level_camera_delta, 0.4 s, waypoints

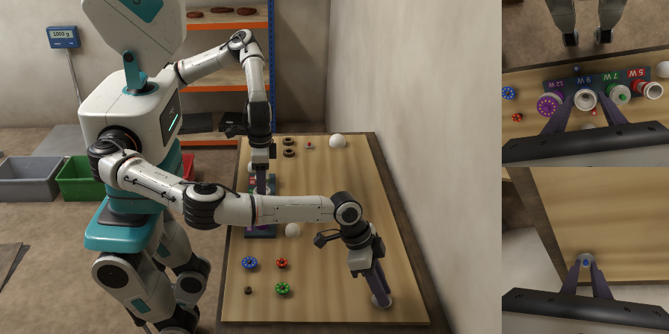R 278 862 785, 39 91 -12, 30 0 95, 25. L -1 812 1151, 0 100 0, 4 0 100, 63. Base. Camera 900, -2 53 85, 100 4 0

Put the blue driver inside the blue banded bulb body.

R500499500500499501500 L495475500500501500500 B500500500
